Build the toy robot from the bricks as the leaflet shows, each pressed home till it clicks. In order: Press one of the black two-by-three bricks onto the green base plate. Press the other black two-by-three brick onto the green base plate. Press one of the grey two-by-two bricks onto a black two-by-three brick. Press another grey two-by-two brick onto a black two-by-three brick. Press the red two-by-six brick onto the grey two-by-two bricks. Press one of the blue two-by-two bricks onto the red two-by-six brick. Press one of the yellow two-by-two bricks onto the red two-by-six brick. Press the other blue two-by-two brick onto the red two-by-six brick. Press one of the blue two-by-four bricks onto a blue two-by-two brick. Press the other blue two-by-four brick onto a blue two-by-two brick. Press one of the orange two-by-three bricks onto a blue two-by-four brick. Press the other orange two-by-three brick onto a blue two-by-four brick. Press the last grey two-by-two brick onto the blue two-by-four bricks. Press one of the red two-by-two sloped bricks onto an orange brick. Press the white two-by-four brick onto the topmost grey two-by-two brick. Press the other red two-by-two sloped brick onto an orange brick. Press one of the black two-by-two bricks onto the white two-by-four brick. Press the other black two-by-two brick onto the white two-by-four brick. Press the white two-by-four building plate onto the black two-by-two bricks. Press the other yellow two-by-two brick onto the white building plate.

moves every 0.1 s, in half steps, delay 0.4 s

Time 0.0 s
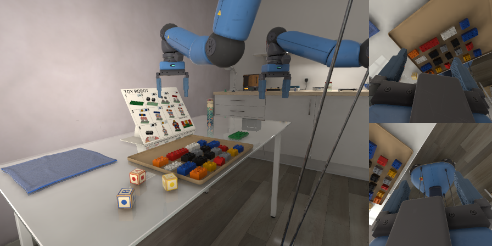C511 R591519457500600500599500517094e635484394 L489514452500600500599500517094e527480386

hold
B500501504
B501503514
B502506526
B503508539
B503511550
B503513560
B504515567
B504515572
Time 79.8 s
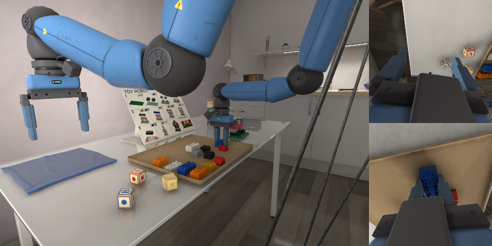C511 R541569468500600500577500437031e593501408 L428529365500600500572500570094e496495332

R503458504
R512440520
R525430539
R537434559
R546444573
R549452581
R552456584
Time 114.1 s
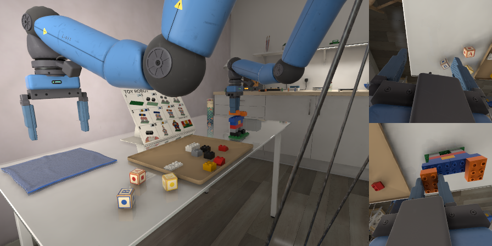C511 R564540506500600499563500578030e592492432 L428529365500600500572500570094e496495332

R500514500
R500520500
R500520500
R500510500
R500504500
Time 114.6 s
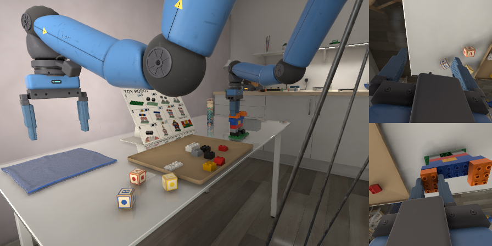C511 R564543506499600501562500578030e593493431 L428529365500600500572500570094e496495332

R500502500
hold
hold
R500500500
hold
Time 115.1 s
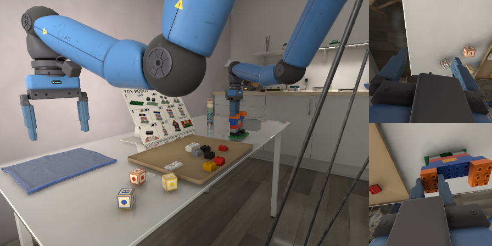C511 R564544506500600500562500578030e593493431 L428529365500600500572500570094e496495332

hold
hold
R500500500500500500511
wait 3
R500498500
R501484498500502500500
R499468497500506500500
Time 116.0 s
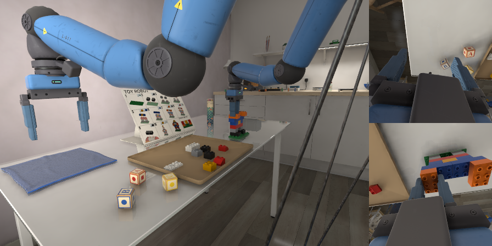C511 R564544506500600500562500578036e593493431 L428529365500600500572500570094e496495332

R482462478500520500500
R462466452500536500500
R448484434498546499500
R442506424498552499500
R439520422500554500500
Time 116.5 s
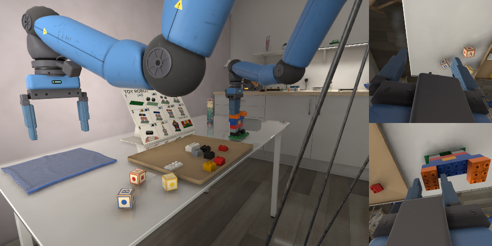C511 R564539505500600500566500576041e592493430 L428529365500600500572500570094e496495332

R439526422500554500500
R439528422499552502500
R439530422499552502500
R440530423499554502500
R440530423500554500500
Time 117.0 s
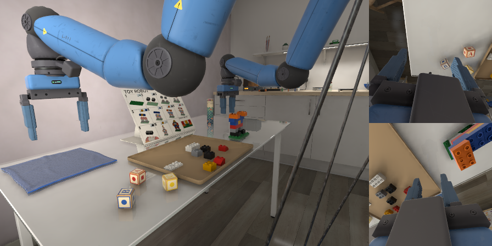C511 R550538488500600500590500543041e590497421 L428529365500600500572500570094e496495332

R439530422500554500500
R438530424499554502500
R440530425499554502500
R440530423499554502500
R443532426499552502500
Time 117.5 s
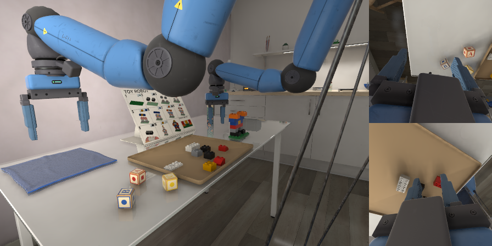C511 R532547464501600501599499489041e588500409 L428529365500600500572500570094e496495332

R448536435499548502500
R463538454499536502500
R480534474499522502500
R492522489500510500500
R499508497500504500500
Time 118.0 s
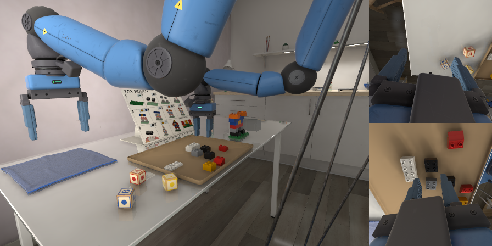C511 R515556444500600500582500442041e584499404 L428529365500600500572500570094e496495332

R500500500
hold
hold
R500514500
R500530500
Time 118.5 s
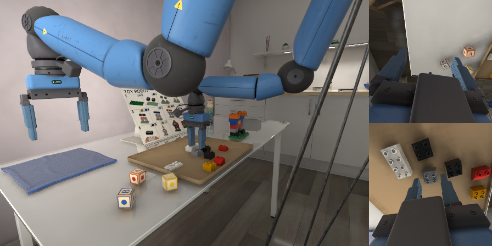C511 R511562439501600500572500431041e582499403 L428529365500600500572500570094e496495332

R500534500
R500526500
R500514500
hold
hold
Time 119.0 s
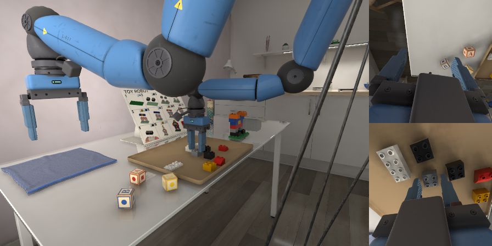C511 R511568439500600500572500431041e582499404 L428529365500600500572500570094e496495332

R500500500500502500460
hold
hold
hold
R503498499
hold
